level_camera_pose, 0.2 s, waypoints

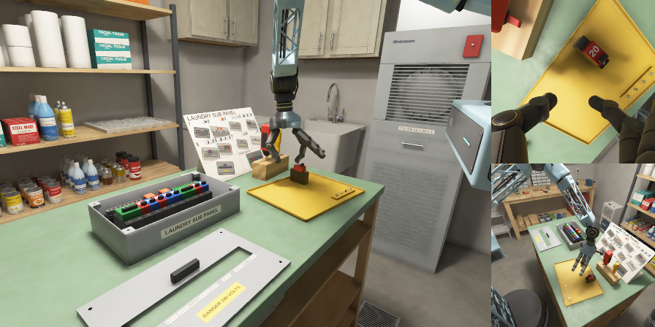R 162 298 1002, 12 99 -4, 97 -12 -22, 50, tips 0 -38 176, 30 125 157, 0 36 178, -30 124 157. Camera 424, 0 31 95, 100 -1 0
R541574501512599496597488478050t500500500i500500500m500500500r500500500

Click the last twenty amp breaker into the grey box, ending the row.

R548574508512599492586486451050m500500499
